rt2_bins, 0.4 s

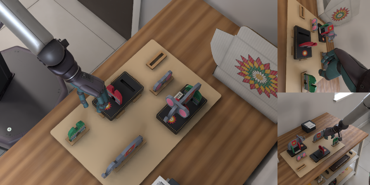R 539 -177 140, 12 -41 -91, 93 37 -4, 24, tips 15 27 124, 21 66 125, 4 66 126, -13 67 122, -28 69 109. Camera 783 -616 1318, -9 41 -91, 94 33 5

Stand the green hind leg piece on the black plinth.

0 120 107 128 126 127 71 192 128 128 128 128 128 128 128 128 128 128 128 128 128 128 128
